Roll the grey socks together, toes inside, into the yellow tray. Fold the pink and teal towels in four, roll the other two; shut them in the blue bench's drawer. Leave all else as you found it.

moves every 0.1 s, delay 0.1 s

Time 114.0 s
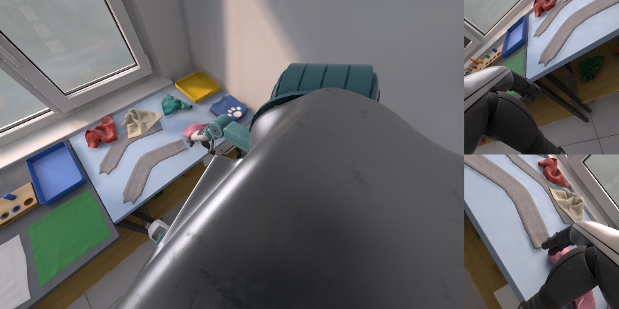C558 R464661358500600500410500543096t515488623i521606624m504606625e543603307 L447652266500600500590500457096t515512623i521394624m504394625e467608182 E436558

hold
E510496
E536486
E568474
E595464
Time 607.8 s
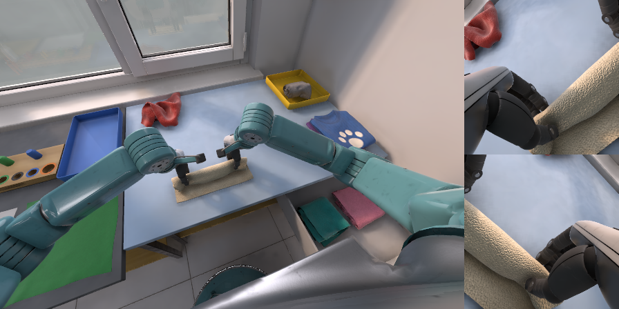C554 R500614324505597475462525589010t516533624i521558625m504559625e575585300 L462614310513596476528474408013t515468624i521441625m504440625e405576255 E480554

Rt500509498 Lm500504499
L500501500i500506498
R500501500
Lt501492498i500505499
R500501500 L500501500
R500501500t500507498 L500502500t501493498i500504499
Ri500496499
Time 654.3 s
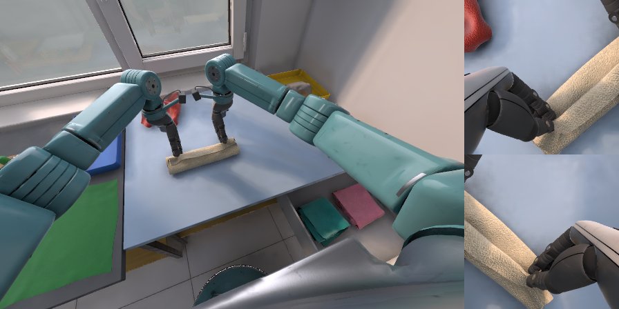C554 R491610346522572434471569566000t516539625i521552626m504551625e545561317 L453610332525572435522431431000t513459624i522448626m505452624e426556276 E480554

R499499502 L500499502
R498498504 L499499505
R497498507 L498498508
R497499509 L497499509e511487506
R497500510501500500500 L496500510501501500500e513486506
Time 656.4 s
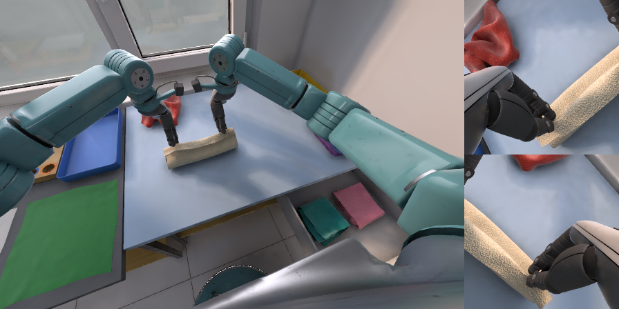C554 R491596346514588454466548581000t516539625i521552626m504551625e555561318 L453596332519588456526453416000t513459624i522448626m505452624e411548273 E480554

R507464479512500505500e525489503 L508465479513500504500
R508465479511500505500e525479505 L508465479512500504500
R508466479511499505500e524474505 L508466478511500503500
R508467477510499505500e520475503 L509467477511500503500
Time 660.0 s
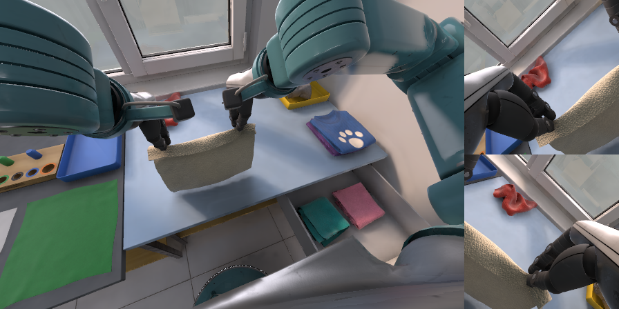C554 R502562316495600498461500592000t516539625i521553626m504551625e581531319 L464562302505600502530500404000t513459624i522448626m505452624e397520264 E480554

R494517516 L494517516
R494520515499500499500 L494520515499500500500
R495522514498500499500 L495522514498500500500
R495520515 L494520516498500499500
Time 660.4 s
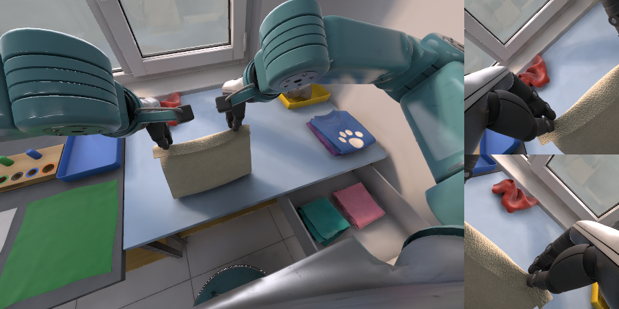C554 R500568322496600497461501592000t516539625i521553626m504551625e581536319 L462568308505600501529499404000t513459624i522448626m505452624e396525264 E480554

R494518518499500499500 L494517519498500499500
R493516520498500499500 L493516520
R492515521 L492516520499500500500
R493515521499500500500 L492516520498500499500e500506500
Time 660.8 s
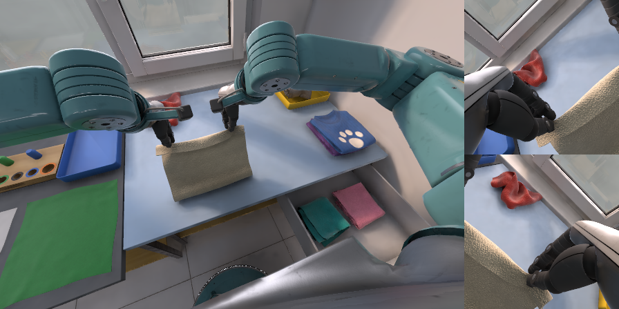C554 R497576329497600494461505592000t516539625i521553626m504551625e580540319 L460576315506600498530496405000t513459624i522448626m505452624e396530265 E480554

R492516520499500500500 L493515521
R492516520498500500500 L493515520499500499500
R493516520498500499500e493504502 L493516520
R493516520e493503502 L493516520499500500500
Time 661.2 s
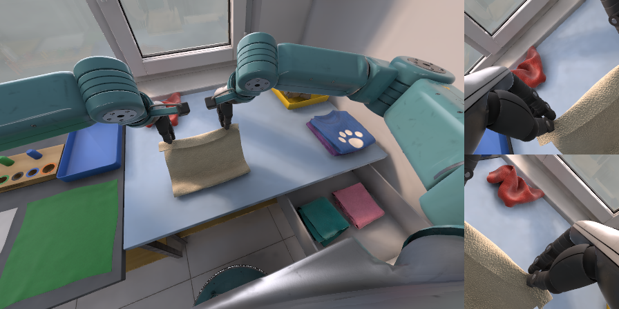C554 R493583339498600491461508592000t516539625i521553626m504551625e578544319 L456583325507600495530493405000t513459624i522448626m505452624e396534265 E480554

R493515520499500500500 L493516520498500500500
R493516520 L492516520
R492516521499500500500 L492516520499500499500
R492516520 L493516520
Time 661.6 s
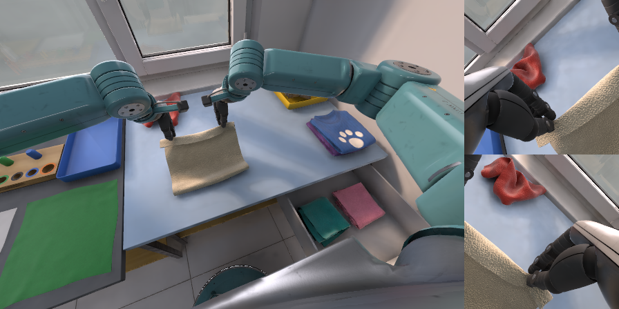C554 R490590347499599489461510591000t516539625i521553626m504551625e574545320 L453590333507599492530490405000t513459624i522448626m505452624e399537267 E480554

R493516520 L493516520
R494516519 L493517520
R493517519500500500500 L493517519
R493517519 L493516519e509505505
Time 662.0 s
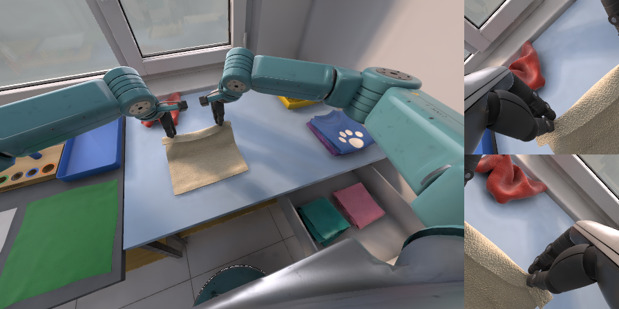C554 R487597355499599488461511591000t516539625i521553626m504551625e570548321 L450597342508599491529489405000t513459624i522448626m505452624e402541269 E480554

R493517519501500500500 L493516519
R494516518503500501500 L493515518503500501500
R495515515506500503500 L494516514507500502500
R497513510511501505500 L496514509511500503500
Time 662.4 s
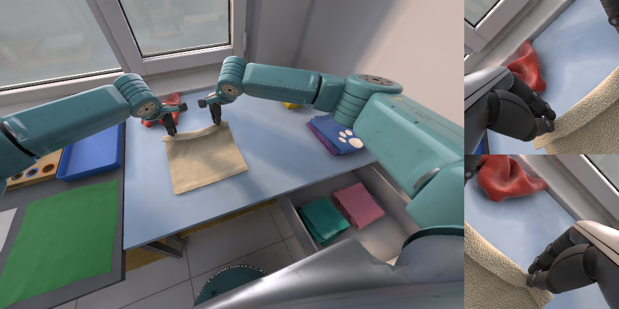C554 R485604363499600490460508591000t516539625i521553626m504551625e565552321 L447604349507600494529492405000t513459624i522448626m505452624e406544271 E480554

R499511504514500506500e511510496 L498510504514500504500
R499508501513500505500 L500508502513500504500
R499506500510500504500 L500506501510500503500
L500503501506500502500
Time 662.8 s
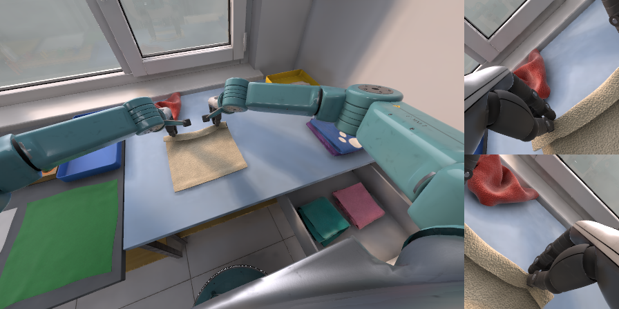C554 R483608366491599508461489591000t516540625i521553626m504551625e568556319 L446608352502599511529510405000t513459624i522448626m505452624e404549269 E480554

hold
L500500500
hold
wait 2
R501501499503500502500 L500500498503500501500
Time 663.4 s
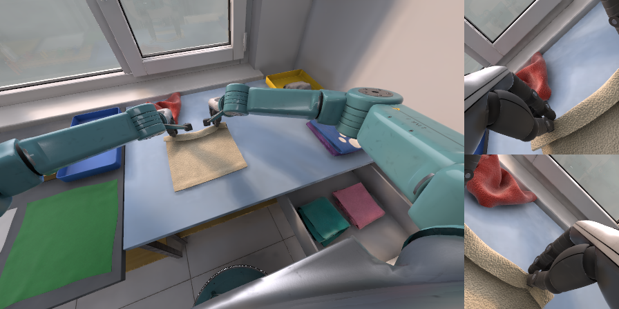C554 R483609366490599510461486591000t516540625i521553626m504552625e568557318 L446609352501599515529514405000t513459624i522448626m505452624e404550268 E480554

R502501496507500503500 L501501496507500502500
R503502493511500505500 L502503493511500503500e494507494
R503503492514500506500 L503503491514500504500e494510493
R504504491515500506500m500495498 L504504490516500505500e496514492
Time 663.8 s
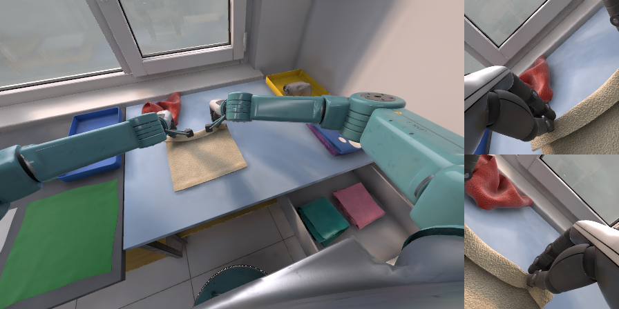C554 R484609365487598517461479590000t516540625i521553626m504552625e572560317 L446609351499598522529521407000t513459624i522448626m505452624e402552267 E480554

R503504490515500506500 L504504491516500505500e498516493
R504504490515500507500 L504504490516500505500
R504504489516500507500 L504504489516500505500
R504503489516500507500e509517487 L504503488516500505500
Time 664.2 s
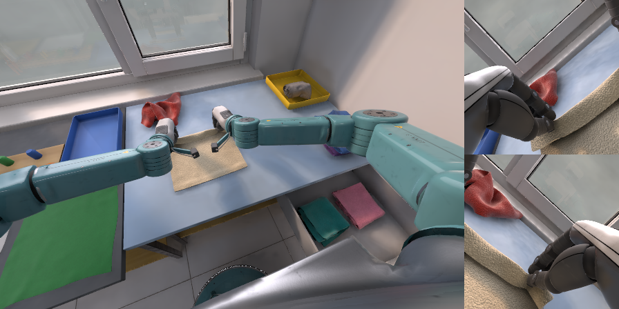C554 R485610362477589540465454582000t516540625i521553626m504551625e577567312 L447610348491589545526546415000t514459624i522448626m505452624e401558263 E480554

R504503488515500506500e507515488 L504503488515500505500
R503503490512500505500 L503503491513500504500
R503502493509500504500 L503503493509500503500
R502501497505500502500 L501501497505500502500i498507497
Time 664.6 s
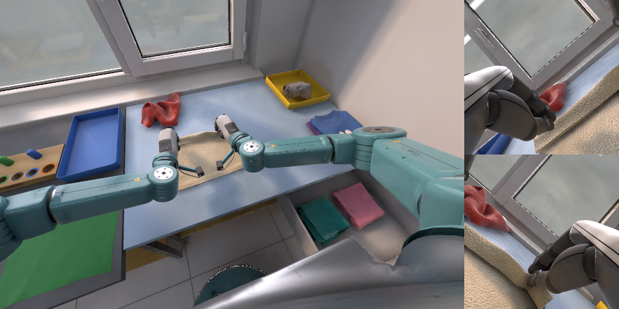C554 R486611358470578556469437571000t516540625i521553626m504552625e580574307 L449611344486577562523563426000t514457624i522451625m504452625e401565260 E480554

hold
L500500500
hold
Lt502497499i500503499m499500500
L499500501498500499500t501499499i501501499m499498500
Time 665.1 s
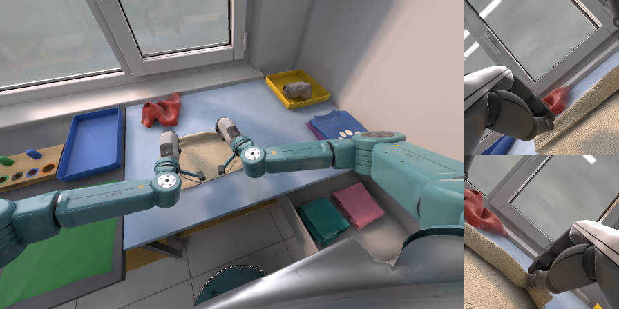C554 R487611357468573560471432567000t516540625i521553626m504552625e581575306 L449611343485573567521568430000t514457624i521450625m504451625e402567260 E480554

L499498502495500498500t501506500i501490502m499492501
L498496504491500497500t501513500i501486501m500490501e496488504
L498495505487500496500t501515501i501486501m500485501e496483506
L498494505485500495500i500489499
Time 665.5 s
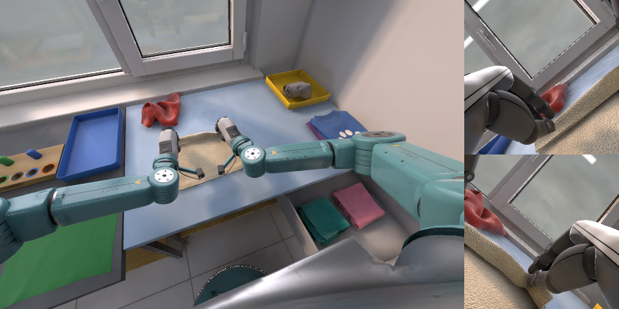C554 R487611357468573560471432567000t516540625i521553626m504552625e581575306 L449611344487578561523563425004t514463624i522442627m503445625e401564261 E480554

L498494505484500495500i499495499
L498494506484500495500
L497495507483500495500
L497497508483500495500t500499500i500501500m501500499
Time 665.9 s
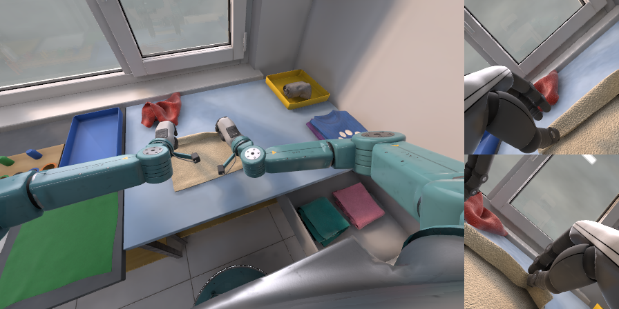C554 R487611357468573560471432567000t516540625i521553626m504552625e581575306 L448609345492590542527543414025t515473624i521433626m503434626e400558263 E480554

L497499510484500495500e505483510
L497501511484500495500
L496502511484500495500
L496503511484500495500
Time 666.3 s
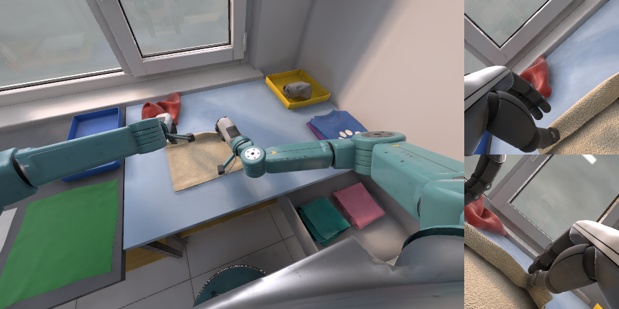C554 R487611357468573560471432567000t516540625i521553626m504552625e581575306 L447609348499598519529519406024t515473624i521434626m504434625e402551266 E480554

L496504510485500495500
L498508507488500496500
L499514503492500498500
L500516500496500499500
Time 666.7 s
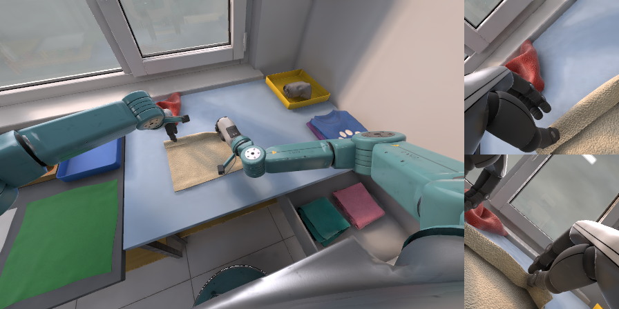C554 R487611357469573560471432567000t516540625i521553626m504552625e581575306 L446611351506600498529496404024t515472624i521434626m504434625e407549270 E480554

L500514499500500500500
L500509499
hold
hold
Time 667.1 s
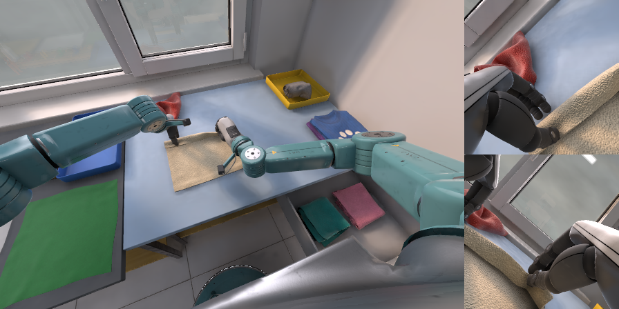C554 R487611357468573560471432567000t516540625i521553626m504552625e581575306 L446616351507600495529493405024t515472624i521434626m504434625e409552271 E480554

Lt500501500
hold
Lt500498500i500504500m500502500
Lt500496501i500506500m500504501
Li500506500
Lt500495500i500506500m500505500
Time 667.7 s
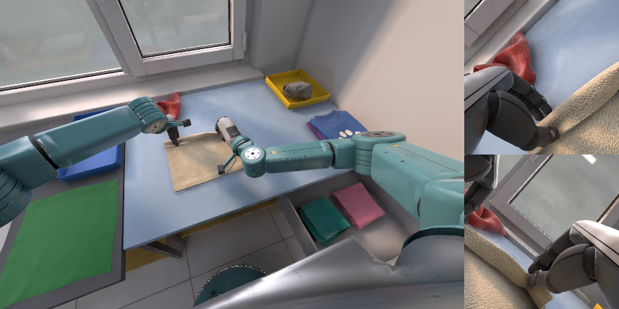C554 R487611357468573560471432567000t516540625i521553626m504552625e581575306 L446616351507600496529494405018t515471625i521438626m504436626e409552271 E480554

Lt500493500i500506500m500506500
Lt500493499i500506499m500506499
Lt500493499i500507499m500506499
Lt500497499i500507499m500506499
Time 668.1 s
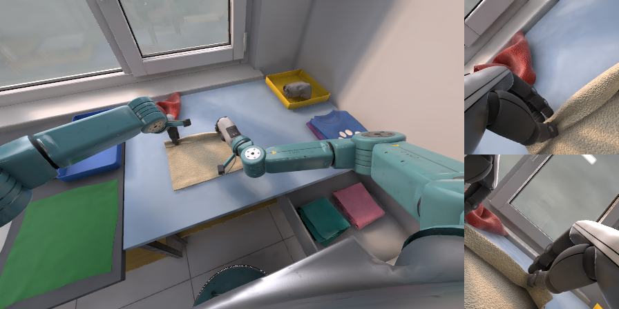C554 R487611357468573560471432567000t516540625i521553626m504552625e581575306 L446616351507600496529494405008t515466625i521444626m504443625e409552271 E480554

Li500505500m500505500
Li500506499m500505500
Li499506499m500505500
Lm500506499
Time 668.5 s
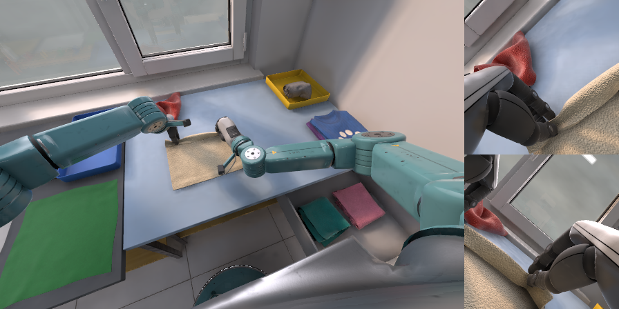C554 R487611357468573560471432567000t516540625i521553626m504552625e581575306 L446616351507600496529494405003t515466625i522449626m504448626e409552271 E480554

Lt501494499m500502499
Lt501486496i499508497m500503498
Lt502479493i499512495m500505496
Lt502477492i498514494m500506496
Lm501506497
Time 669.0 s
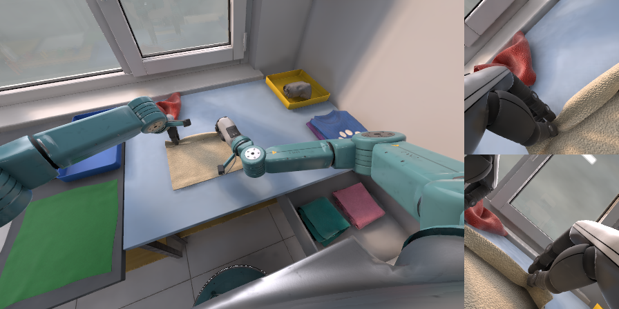C554 R487611357468573560471432567000t516540625i521553626m504552625e581575306 L446616351507600496529494405001t515466625i522452625m504450625e409552271 E480554

Li496511495m501506497
L500501499
hold
Li498513494
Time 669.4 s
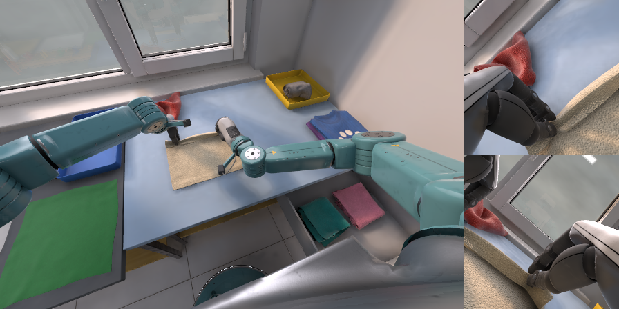C554 R487611357468573560471432567000t516540625i521553626m504552626e581575306 L446616351507600496529494405000t513465625i521451625m504450625e408552271 E480554

hold
L500501499
hold
hold
L500501499
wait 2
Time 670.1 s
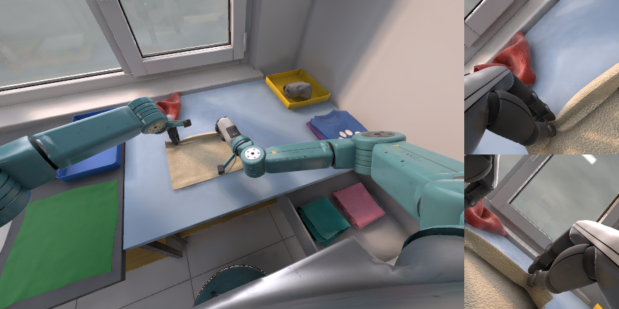C554 R487611357468573560471432567000t516540625i521553626m504552625e581575306 L446616351507600496529494405000t513465625i521451625m504450625e408552270 E480554

L500501499
hold
hold
hold
L500499499503500501500e497497499
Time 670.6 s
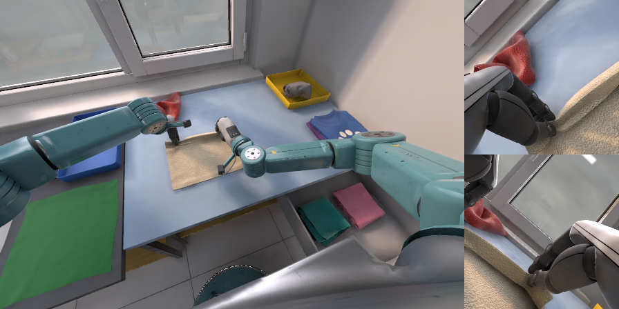C554 R487611357468573560471432567000t516540625i521553626m504552626e581575306 L446616350507600496529494405000t513465625i521451625m504450625e408552270 E480554

L500498498507500502500e493497497
L501496497511500503500
L502494497513500504500
L502494496515500505500
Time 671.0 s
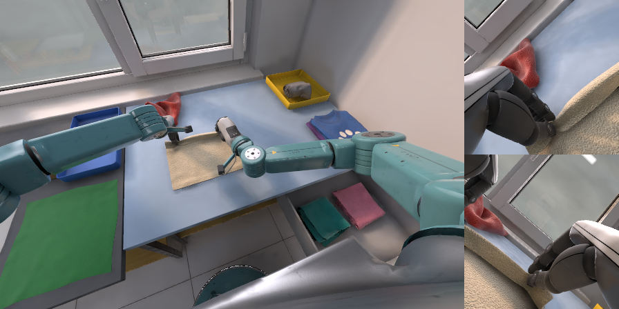C554 R487611357468573560471432567000t516540625i521553626m504552625e581575306 L446615350503600507530506405000t513465625i521451625m504449625e406551269 E480554

L502494495515500505500
L502495494515500504500
L503496494515500504500
L503498493515500505500
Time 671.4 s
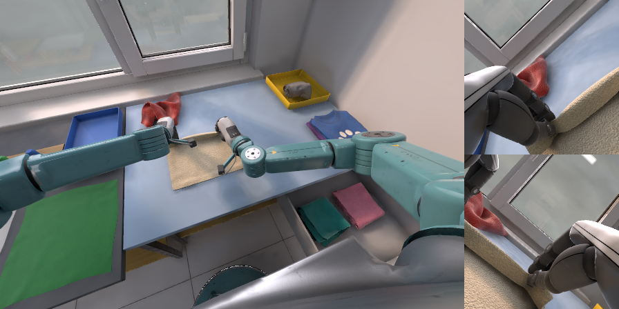C554 R487611357468573560471432567000t516540625i521553626m504552625e581575306 L447612349497596526529526408000t513464625i521451625m504449625e402554266 E480554

L503498492515500505500e498510494
L503499492515500505500e499510494
L503499492515500505500e500512494
L503501491515500505500e501515494
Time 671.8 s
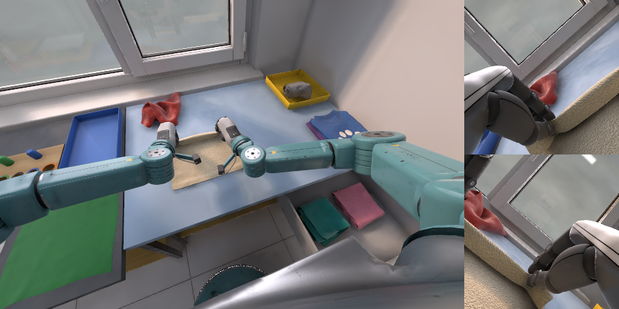C554 R487611357468573560471432567000t516540625i521553626m504552625e581575306 L448611346490587549525550417000t513464624i521450625m504449626e401559263 E480554

L503501490515500504500e502515494
L503502492512500503500
L503501494509500503500
hold
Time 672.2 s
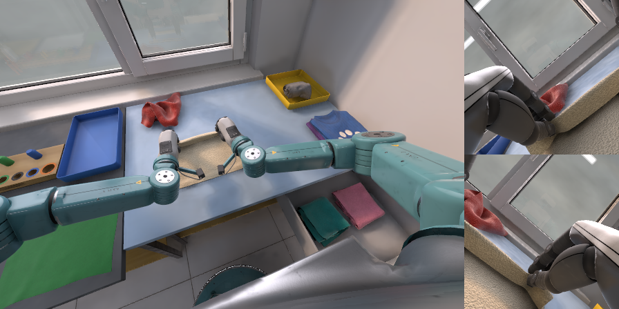C554 R487611357468573560471432567000t516540625i521553626m504552625e581575306 L449611343486575565522566428000t513464624i521450625m504449626e402565261 E480554

hold
L500500500
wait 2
R500500498501500500500 L500501498501500500500
R501501496502500501500 L501501496502500500500
R502502493502500501500 L502501494503500501500
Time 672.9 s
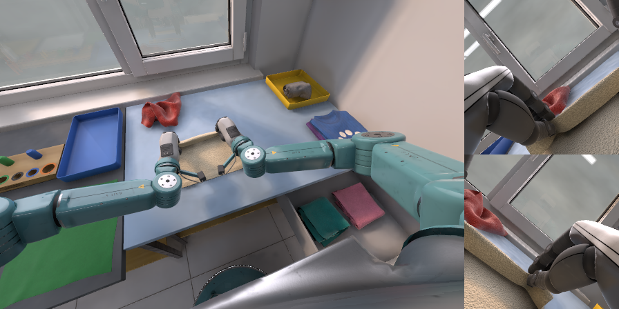C554 R487611357468573561471432567000t516540625i521553626m504552625e581576306 L449611342485573567522568430000t513464624i521450625m504449626e402567260 E480554

R503502491503500501500 L503502492503500501500
R504502491503500501500 L503503491503500501500
R504503491503500501500 L503504491503500501500
R503504492502500501500 L503505492
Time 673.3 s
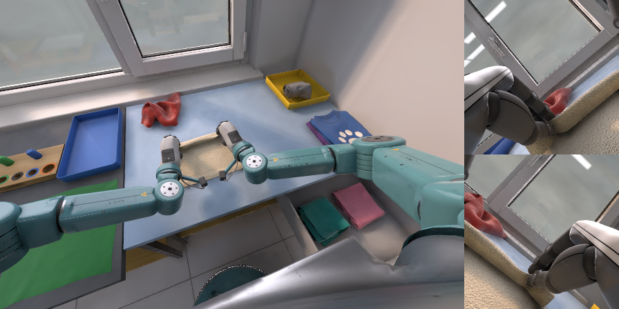C554 R488612353467570563472429564000t516540625i521553626m504552625e582577304 L451612339484570570521571433000t513464624i521450625m504449626e402569259 E480554

R503505492501500501500 L503505493
R502505495 L502505495501500500500
R501505497 L501504498e501500501
L500503499
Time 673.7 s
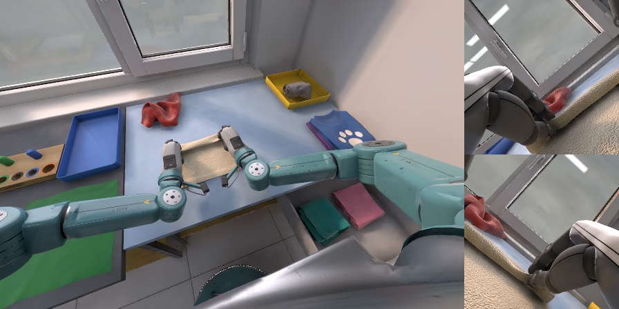C554 R489614350466568565473427563000t516540625i521553626m504552626e583579302 L452614336484568571520573435000t513464624i521450625m504449626e403571258 E480554

hold
L500500500
hold
hold
R501500500495500498500t501514495i499491496m501497498 L500500500494500499500t504482494i499512495m500506497
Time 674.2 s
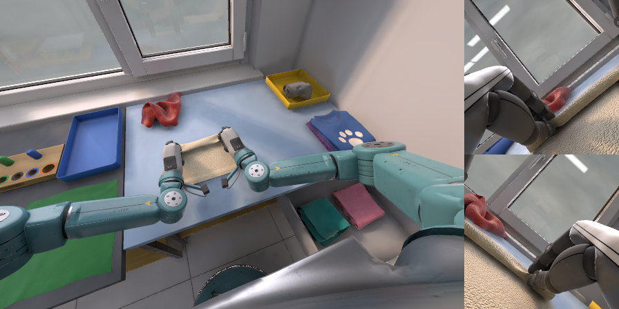C554 R489614350466568565473427563000t516540625i521553626m504552626e583579302 L452614336484568571520573435000t513464624i521450625m504448626e403571258 E480554

R501500500490500495500t500504497i500501499m500504499e501490508 L500500499488500497500t503493497i500500499m500497499
R501499500487500494500t500492499i500512501m500512500 L500499499486500496500t502505500i501488501m500488500
R500499499486500494500t499487500i500512500m500512500 L500499499486500495500t502509500i500485501m500486500
R500499499486500494500t500486500i499511499m500511500 L500499499486500495500t502511501i500483500m500488500
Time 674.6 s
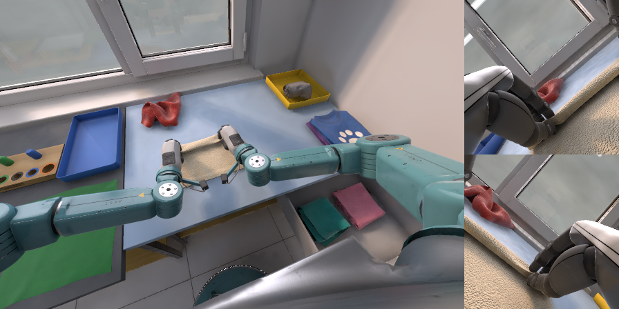C554 R490615350470577556469437571002t515539624i522557626m504556625e583576304 L452615336486577562523563426003t513463624i521446626m504444625e401568259 E480554

R500499500487500494500t500492500i500505499m500505500 L500499499486500496500t501506500i500492499m500495500e495486504
R501500499486500494500t500495500 L500499500486500496500t500504500i500498499
R501500499486500495500 L500500500486500496500t500504501
R500499500487500495500t500496501 L500499499486500496500t500503501
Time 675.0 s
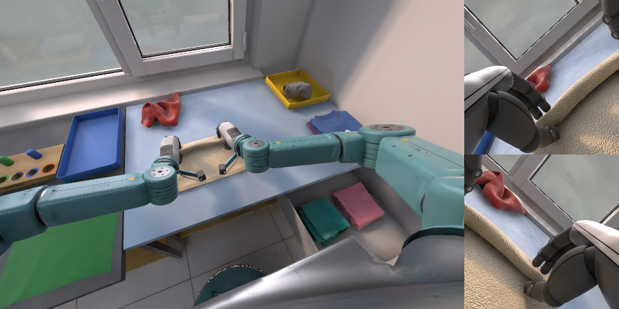C554 R490615349478590537464457583023t515528624i521567625m504566625e583572308 L452615335492590542527543414024t515472624i521433625m504433625e399563260 E480554

R500499500487500494500e494486511 L500499499486500496500
R500500500486500494500 L500500500486500495500t500502500
R500500500486500494500t499499500 L500500501486500495500t500501500e500487505
R499500500486500494500 L500500501486500496500
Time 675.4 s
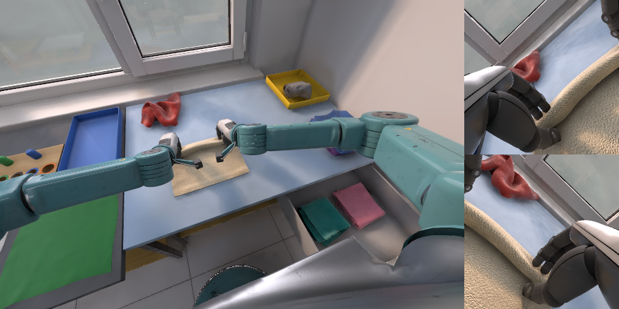C554 R491615348486597519462477590026t516526625i521567626m504566625e581566312 L452615333498597523529522407026t515474625i521433625m504433625e399559261 E480554

R499500501488500494500t499500500 L500500501487500496500t500499500
R500500501492500497500t500502500 L500500501492500497500
R500500501497500499500 Lt500498500
hold
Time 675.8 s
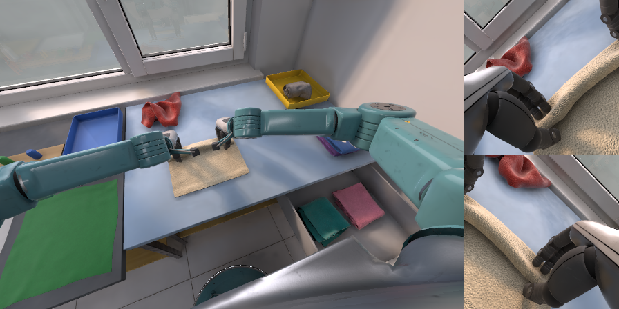C554 R491615347492600504461493592025t515526625i521567626m504566625e577563314 L452615333503600508530507405025t515474625i521433625m504433625e399555263 E480554

hold
hold
R499496501498500499500 L499497501497500500500
R499492503495500498500 L498492503495500499500
R497489508492500497500 L497488508493500498500
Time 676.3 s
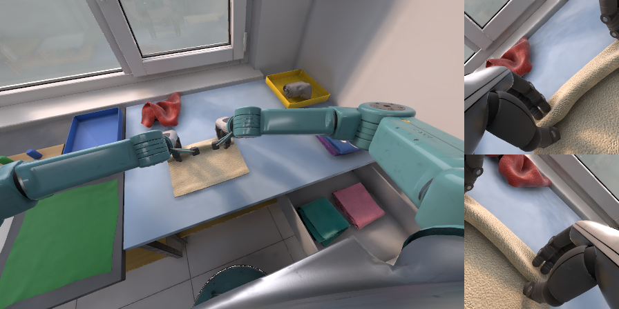C554 R491615348493600504461493592024t515527625i521567626m504566625e577562315 L452615333503600508530507405024t516473625i521433625m504433625e399555264 E480554

R495488512491500496500 L496488513490500497500
R494489516491500496500 L495490517490500497500
R494492517491500496500 L493493517491500497500
R494495515493500497500 L494495514493500497500
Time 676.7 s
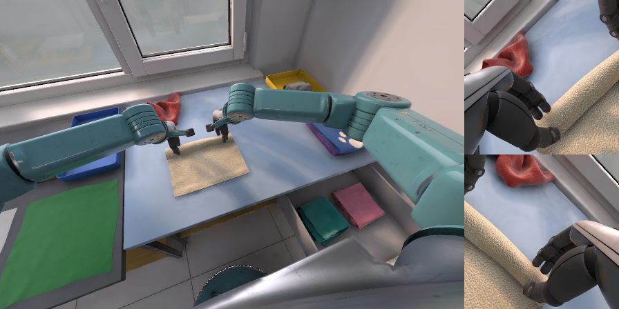C554 R489610352498600491461508592024t515527625i521567626m504566625e572558318 L451610338507600494530492405024t516473625i521433625m504433625e402551267 E480554

R496497511496500498500 L496496511496500498500
R498498506498500499500 L499498506498500499500
hold
L500500500
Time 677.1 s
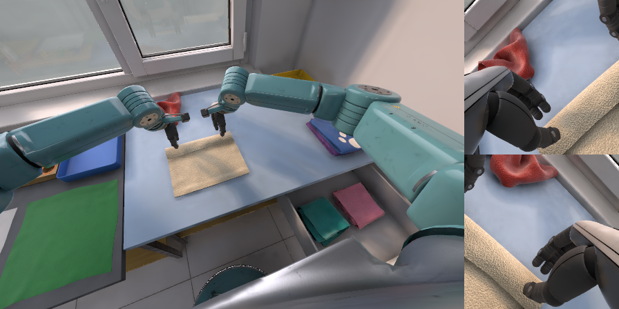C554 R487609356502599483461516591024t515527625i521567626m504566625e566556319 L449609342510599487529484406024t516473625i521433625m504433625e405549269 E480554

Le499496501
Re501497501
hold
hold
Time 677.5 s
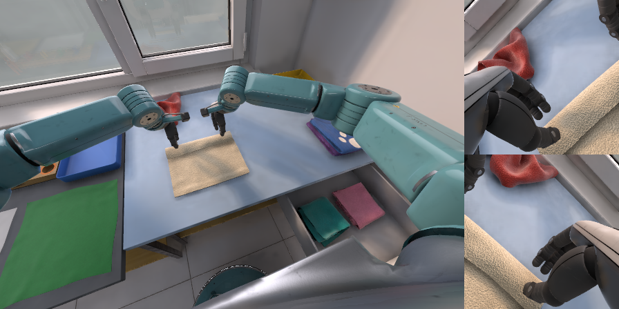C554 R487608356502599483461516591024t515527625i521567626m504566625e566555319 L449608342510599487529484406024t516473625i521433625m504433625e405548269 E480554

hold
R500503501501500501500 L499503501501500501500
R499505501502500501500 L499505501502500501500
R499509502503500501500 L500509501503500501500
